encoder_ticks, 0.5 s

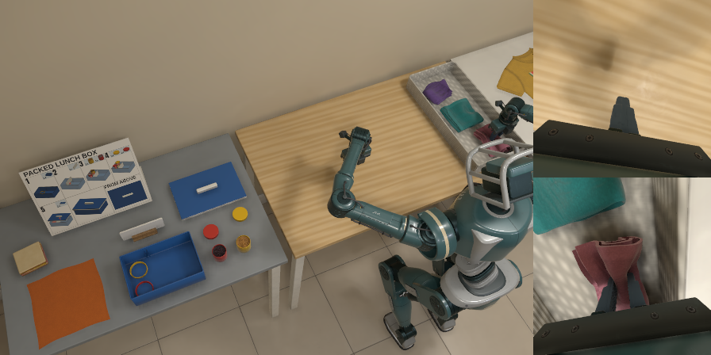R joints 116 75 -125 101 -86 79 -157, 419 -424 840, 0 0 -100, 2 -100 0, 19. L joints 101 50 -97 95 -83 91 -134, 487 260 908, 0 0 -100, 3 -100 0, 0. Torso joints 298. Base. Camera -409 993 2601, 49 -19 -85, -38 -93 -1
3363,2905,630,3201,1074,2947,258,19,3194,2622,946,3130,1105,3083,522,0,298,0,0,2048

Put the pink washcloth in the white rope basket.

3336,2883,628,3223,1062,2915,303,48,3193,2620,946,3128,1105,3083,521,0,297,0,0,2048
